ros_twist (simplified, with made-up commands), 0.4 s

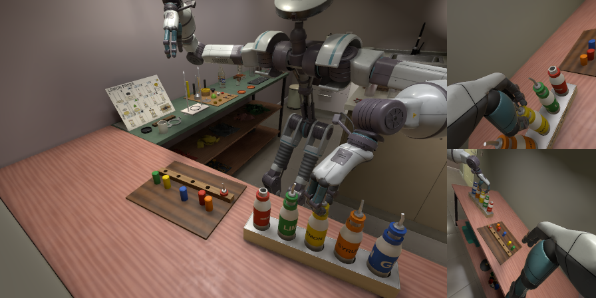R 536 -365 515, 0 0 -100, 74 68 0, 119, tips 21 -14 152, 30 130 154, 6 130 155. L 646 486 224, 1 4 -100, -99 14 0, 23, tips 22 -36 152, 34 -81 154, 9 -80 153. Base. Camera 1130 661 677, -55 -66 -52, -75 66 -4

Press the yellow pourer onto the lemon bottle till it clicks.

right_twist: {linear: {x: 0.000, y: 0.000, z: 0.000}, angular: {x: 0.00, y: 0.00, z: 0.00}}
right_gripper: {position: 0.119}
right_thumb: {thumb_x: 0.000, thumb_y: 0.000, thumb_z: 0.000}
right_index: {index_x: 0.000, index_y: 0.000, index_z: 0.000}
right_middle: {middle_x: 0.000, middle_y: 0.000, middle_z: 0.000}
left_twist: {linear: {x: 0.000, y: -0.001, z: 0.038}, angular: {x: 0.00, y: -0.02, z: 0.00}}
left_gripper: {position: 0.008}
left_thumb: {thumb_x: 0.000, thumb_y: 0.000, thumb_z: 0.000}
left_index: {index_x: 0.000, index_y: 0.000, index_z: 0.000}
left_middle: {middle_x: 0.000, middle_y: 0.000, middle_z: 0.000}
cmd_vel: {linear: {x: 0.000, y: 0.000}, angular: {z: 0.000}}
